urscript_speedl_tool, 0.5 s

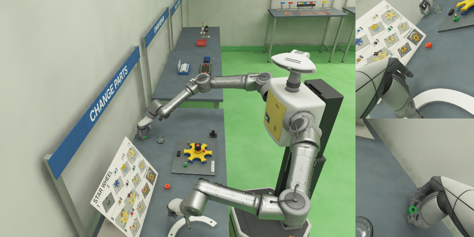R -272 1051 1346, 0 100 0, -94 0 -33, 13, tips 16 36 134, 26 66 136, 7 65 136, -11 47 60. L -41 1012 691, 0 100 0, 75 0 -66, 72, tips 9 9 133, 17 -111 135, 7 -47 86, -11 -43 71. Base. Camera 1070, -3 56 83, 100 5 0

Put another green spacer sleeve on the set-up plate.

speedl(in_tool([0.010, -0.013, -0.070, 0.01, 0.00, -0.04]), a=5) # right
rq_move(255) # right
set_thumb([0.000, 0.000, 0.000]) # right
set_index([0.000, 0.000, 0.000]) # right
set_middle([0.000, 0.000, 0.000]) # right
set_ring([0.000, 0.000, 0.000]) # right
speedl(in_tool([0.000, 0.000, 0.000, 0.00, 0.00, 0.00]), a=5) # left
rq_move(114) # left
set_thumb([0.004, -0.024, 0.002]) # left
set_index([0.001, 0.024, 0.002]) # left
set_middle([0.000, -0.002, -0.007]) # left
set_ring([0.000, 0.000, 0.000]) # left
set_base([0.000, 0.000, 0.000])
